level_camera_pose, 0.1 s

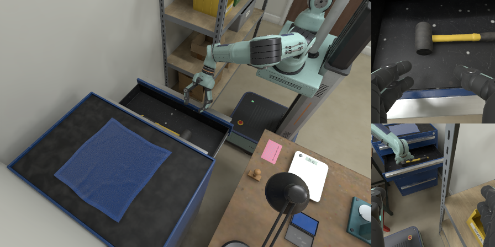R 383 580 1311, -65 55 -53, -58 9 81, 152, tips 0 -92 177, 15 90 178, -15 90 178. L 71 941 737, -32 78 -53, -85 0 52, 69, tips 0 46 176, 15 -45 178, -15 -45 178. Camera 1811, 2 84 55, 100 -3 0
R596645578435555447442509581152t500500500i500500500m500500500 L518735434468578447415500552069t500500500i500500500m500500500

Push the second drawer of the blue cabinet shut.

R596645578436555447442509581152 L520735448469580448415501552069t500500501
